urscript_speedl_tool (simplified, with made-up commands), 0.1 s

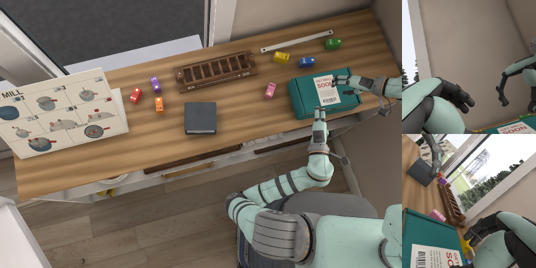R 495 1023 421, -30 94 16, -83 -34 43, 40, tips 13 13 104, 18 66 105, 4 66 105. L 417 1005 314, 37 56 74, 35 66 -67, 40, tips 13 -13 104, 18 -65 105, 3 -65 105. Base. Camera 1172, 0 97 24, 100 0 0

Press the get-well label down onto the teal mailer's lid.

right: speedl(in_tool([0.027, 0.047, 0.154, 0.00, 0.00, 0.00]), a=5)
right: rq_move(127)
right: set_thumb([0.000, 0.000, 0.000])
right: set_index([0.000, 0.000, 0.000])
right: set_middle([0.000, 0.000, 0.000])
left: speedl(in_tool([0.000, 0.000, 0.000, 0.00, 0.00, 0.00]), a=5)
left: rq_move(129)
left: set_thumb([0.000, 0.000, 0.000])
left: set_index([0.000, 0.000, 0.000])
left: set_middle([0.000, 0.000, 0.000])
set_base([0.000, 0.000, 0.00])
